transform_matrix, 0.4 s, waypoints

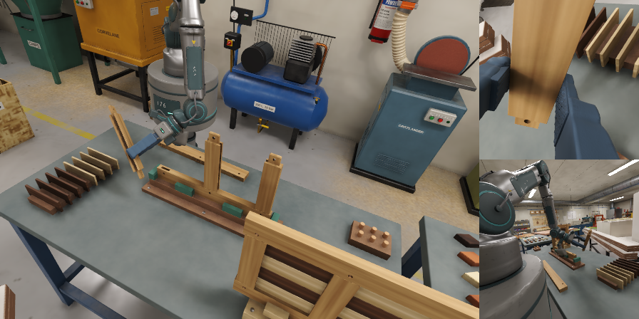R 564 160 932, 64 -55 -53, -76 -34 -56, 49. Base. Camera 1137 716 1535, -74 -24 -63, -39 92 10
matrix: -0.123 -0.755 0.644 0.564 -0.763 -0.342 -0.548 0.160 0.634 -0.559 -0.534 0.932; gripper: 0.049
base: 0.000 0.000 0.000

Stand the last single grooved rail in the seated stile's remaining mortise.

matrix: 0.102 -0.569 0.816 0.547 -0.553 -0.714 -0.429 0.178 0.827 -0.407 -0.387 0.949; gripper: 0.040
